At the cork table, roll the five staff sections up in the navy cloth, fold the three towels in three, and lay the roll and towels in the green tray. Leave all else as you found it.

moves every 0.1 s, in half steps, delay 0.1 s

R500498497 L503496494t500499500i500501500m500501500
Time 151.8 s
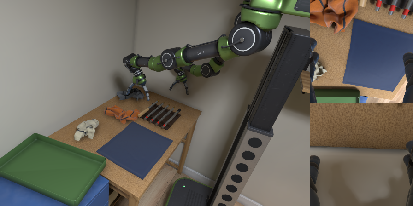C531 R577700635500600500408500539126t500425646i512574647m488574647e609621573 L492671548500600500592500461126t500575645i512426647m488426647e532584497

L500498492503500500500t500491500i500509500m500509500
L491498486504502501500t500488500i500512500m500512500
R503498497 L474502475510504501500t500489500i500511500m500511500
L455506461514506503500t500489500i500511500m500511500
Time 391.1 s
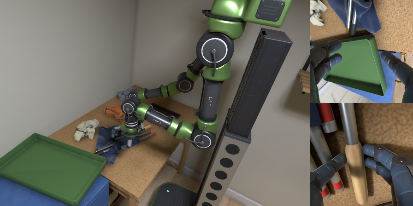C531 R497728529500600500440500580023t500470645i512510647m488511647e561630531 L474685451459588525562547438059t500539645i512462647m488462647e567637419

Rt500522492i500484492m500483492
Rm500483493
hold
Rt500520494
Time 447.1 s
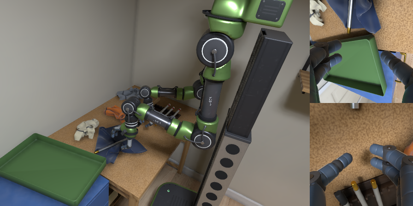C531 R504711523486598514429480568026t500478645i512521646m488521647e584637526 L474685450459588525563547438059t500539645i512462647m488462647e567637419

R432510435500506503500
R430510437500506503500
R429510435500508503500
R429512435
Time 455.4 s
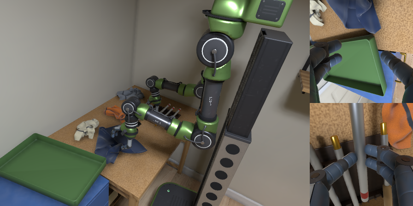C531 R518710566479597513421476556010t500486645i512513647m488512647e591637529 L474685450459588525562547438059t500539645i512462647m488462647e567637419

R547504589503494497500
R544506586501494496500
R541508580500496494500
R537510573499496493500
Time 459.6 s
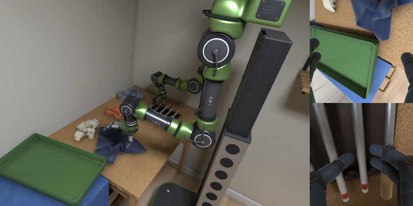C531 R531715593487599509416484552024t500479645i512520647m488521647e584636539 L470680454451582528580556477125t500572645i512430646m488429646e567637421

R501486496504500504500 L493484510521470493500
R501486496504500504500 L493486510520468491500
R503488494504498504500 L492486511520468491500
R503488489503498506500 L493484513518470490500
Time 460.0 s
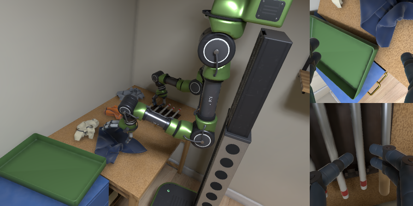C531 R531713592484598511416481551024t500479645i512520647m488521647e586636536 L469678456449582528585553499125t500572646i512430646m488429647e565637421

R507490473503498506500 L493484513520470489500
R510488453504500507500 L493482513518472487500
R514488432504500507500 L493482513518472487500
R517488412504500507500 L493482516517474486500
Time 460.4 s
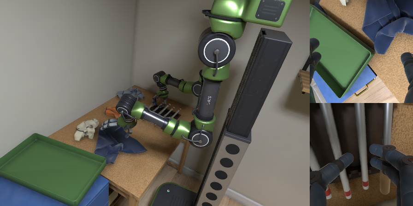C531 R532711587481597513417477551024t500479645i512520647m488521647e590637533 L468675458450582528587547517125t500572646i512430646m488429647e564637422

R519490398 L493482516517474486500
R519492387500500506500 L493482516517474486500
R518494383 L494482517518472487500
R516494381497500503500 L494482517518470490500
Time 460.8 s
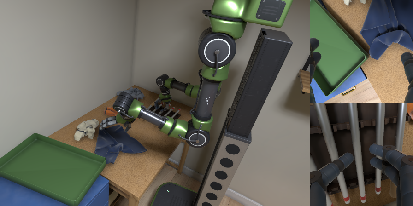C531 R535709570478597514417474550024t500479645i512520647m488521647e601638523 L466672461453584528586537536125t500572646i512430646m488429647e560637423

R512494383 L494484517518470493500
R509496385496500499500 L494486517518470493500
R505498392 L496488516518472493500
R500500398496498496500 L496490516518474493500
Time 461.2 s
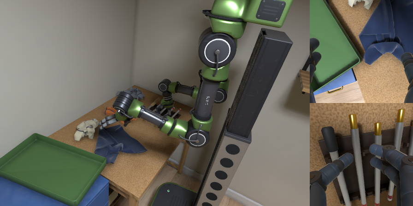C531 R537709550479597514418475550024t500479645i512520647m488521647e612636519 L465670464452583528579528554125t500572646i512430646m488429647e560637423

R497500401496498496500 L497492517517476494500
R492502400 L497492517517476494500
R491504398 L499492516516476493500
R490506397 L499492516516476493500
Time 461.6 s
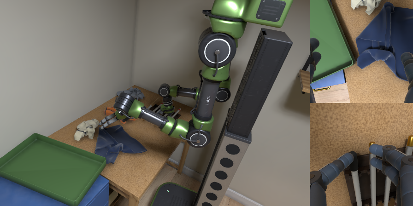C531 R536709533481597513417477550024t500479645i512520647m488521647e616636522 L464669467451582529571518568125t500572646i512430646m488429647e561637422

R488506395 L499492516517476494500
R487506397 L499494516517476494500
R485506401497500500500 L499494513516478496500
R485506412 L500496511513480496500
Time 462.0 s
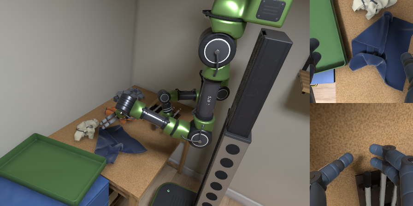C531 R534710515481597513417477550024t500479645i512520647m488521647e615636527 L463668470450582530561509579125t500572646i512430646m488429647e563637422

R487506434 L500496508510486496500
R491504455 L501498507507490499500
R496502476
hold
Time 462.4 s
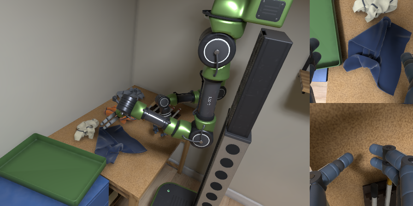C531 R532711504481597512417477550024t500479645i512520647m488521647e610637529 L463667471450581530554503584125t500572646i512430646m488429647e564637422

hold
hold
hold
R499500499t500496500i500504500m500503500 L501502499499502499500t500492500i500509500m500509500
R497500497500502500500 L500508497496506499500t500488500i500513500m500512500
